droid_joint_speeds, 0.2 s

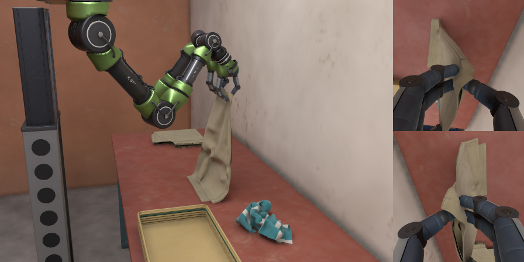R joints -21 33 109 -15 -102 -161, 608 -42 1213, 5 5 -100, -100 8 -4, 0, tips 0 -6 142, 12 8 145, -12 9 145. L joints -15 32 112 -12 -102 -164, 613 99 1214, 5 -6 -100, 99 12 4, 0, tips 0 6 142, 12 -8 145, -12 -8 145. Torso joints 738. Base. Camera 63 -1580 1539, 25 93 -28, 97 -26 0

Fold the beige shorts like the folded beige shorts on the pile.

[0.00, 0.00, 0.00, 0.00, 0.00, 0.00, 1.00, 0.000, 0.000, 0.000, 0.000, 0.000, 0.000, 0.000, 0.000, 0.000, 0.01, -0.01, 0.01, 0.00, 0.00, 0.00, 1.00, 0.000, 0.000, 0.000, 0.000, 0.000, 0.000, 0.000, 0.000, 0.000, 0.090, 0.000, 0.000, 0.00]
